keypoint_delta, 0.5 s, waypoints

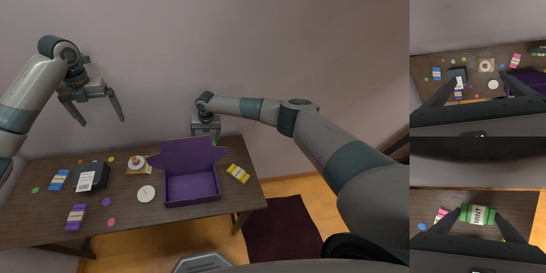R 5 738 561, 0 100 0, 100 0 2, 105. L -383 493 473, 0 100 0, 98 0 18, 128. Base. Camera 804, 0 78 63, 100 0 0

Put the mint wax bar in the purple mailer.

R557336460505499493496499503 L500500500500500500500500500 B500500500
